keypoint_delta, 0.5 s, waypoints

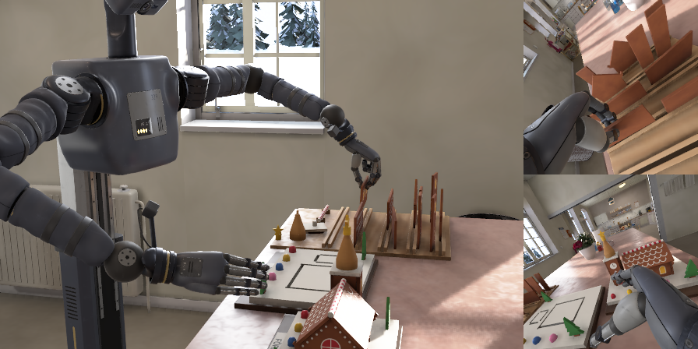R -53 456 1211, 57 44 69, 81 -20 -55, 96, tips 15 -12 123, 21 106 124, 4 106 125, -13 107 122, -28 104 102. L 298 460 1923, -1 100 1, -97 -2 26, 1, tips 15 -37 123, 23 -53 125, 7 -53 125, -10 -40 61, -21 -40 56. Base. Camera 1480, 0 22 98, 100 2 0

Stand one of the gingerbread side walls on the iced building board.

R500500500i500500500r500500500 L454440417488498514479501516t502486495i498508497m499505498r500499495l500499497 B500500500
